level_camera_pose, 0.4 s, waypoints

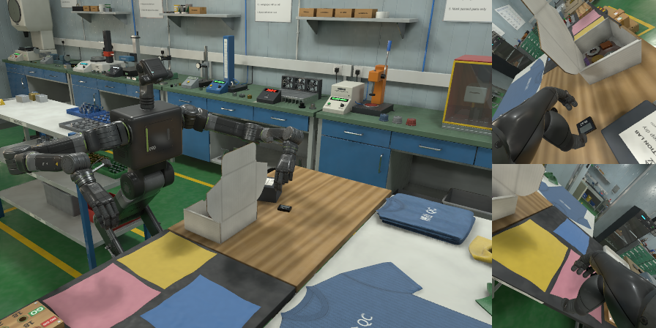R -463 683 1214, 7 100 -6, 79 -9 -61, 58, tips 15 10 124, 21 83 126, 4 83 125, -13 84 121, -27 86 109. L 156 730 1620, -1 100 1, 36 0 93, 57, tips 15 -11 124, 24 -83 125, 6 -83 125, -10 -40 66, -22 -39 59. Base. Camera 1659, 0 36 93, 100 -1 0
R384671553507600494579491439058t500500500i500500500m500500500r500500500l500500500 L539682655499600501536500593057t500500500i500500500m500500500r500500500l500500500 B500500500

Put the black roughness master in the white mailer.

R384671553507600494579491439059t500499500m499501501 L544695651500600501536499593058i500499500m500500501r500500499l501500500
